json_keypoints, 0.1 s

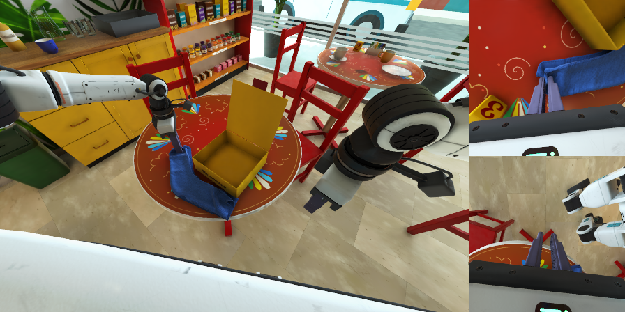R 322 -156 879, 0 0 -100, -79 61 0, 17. L 527 309 766, -4 -2 -100, -91 -40 4, 6. Base. Head 9 52. Camera 144 12 1254, 61 10 -78, 16 -99 0
{"right": {"points": [322.1, -155.7, 998.7, 336.6, -166.9, 878.6, 306.9, -144.2, 878.7]}, "left": {"points": [531.1, 311.4, 885.6, 514.6, 303.6, 766.3, 538.7, 314.3, 765.2]}, "base": [0.0, 0.0, 0.000], "head": [0.165, 0.900]}

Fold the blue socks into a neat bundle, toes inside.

{"right": {"points": [322.4, -155.4, 998.6, 336.9, -166.7, 878.6, 307.2, -144.0, 878.7]}, "left": {"points": [520.5, 307.7, 896.8, 505.6, 301.4, 777.1, 530.3, 313.0, 776.5]}, "head": [0.163, 0.900]}
